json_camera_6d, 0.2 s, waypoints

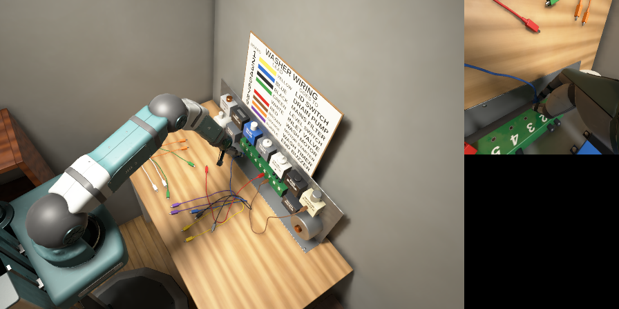R 33 -2 1329, 75 35 57, -53 -20 82, 0, tips 15 36 124, 16 56 125, 6 45 63. Base. Camera 1134, 7 -59 -80
{"arm": {"position": [0.033, -0.002, 1.329], "rotation": [-0.399, 0.916, -0.034, -0.534, -0.203, 0.821], "gripper": 0.000, "thumb": [0.015, 0.036, 0.124], "index": [0.016, 0.056, 0.125], "middle": [0.006, 0.045, 0.063]}, "base": [0.000, 0.000, 0.000]}

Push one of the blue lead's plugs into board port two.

{"arm": {"position": [0.036, -0.003, 1.330], "rotation": [-0.400, 0.916, -0.033, -0.536, -0.204, 0.819], "gripper": 0.000, "thumb": [0.019, 0.060, 0.114], "index": [0.021, 0.032, 0.113], "middle": [0.006, 0.045, 0.063]}, "base": [0.000, 0.000, 0.000]}
